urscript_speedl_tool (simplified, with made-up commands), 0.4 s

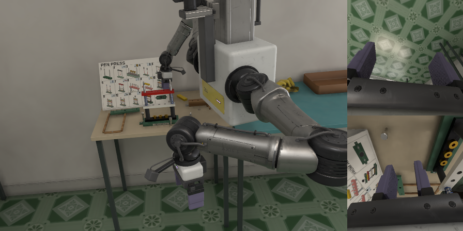R -103 713 1796, -10 99 -3, 23 0 -97, 32. L -5 578 701, 0 100 0, -30 0 95, 94. Base. Camera 1628, -4 45 89, 100 8 0

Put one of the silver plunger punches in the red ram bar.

right: speedl(in_tool([0.067, -0.095, 0.096, -0.02, -0.06, -0.12]), a=5)
right: rq_move(168)
left: speedl(in_tool([0.000, 0.000, 0.000, 0.00, 0.00, 0.00]), a=5)
left: rq_move(0)
set_base([0.000, 0.000, 0.000])
